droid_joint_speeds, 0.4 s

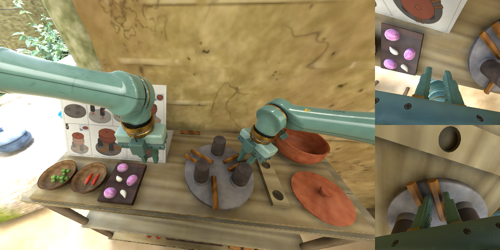R joints 106 44 -105 105 -107 86 -86, 487 -178 858, -8 15 -99, -87 -49 -1, 23. L joints 129 37 -111 124 131 -89 109, 410 135 952, 0 0 -100, 3 -100 0, 23. Torso joints 241. Base. Head 5 41. Camera 192 7 1283, 75 6 -66, 8 -100 0

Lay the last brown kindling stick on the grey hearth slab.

[0.31, 0.36, -0.04, 0.00, 0.00, 0.37, 0.08, 0.73, -0.15, -0.35, -0.11, -0.69, -0.12, 0.33, 0.62, 0.74, 0.000, 0.000, 0.000, 0.000, 0.00, 0.00]
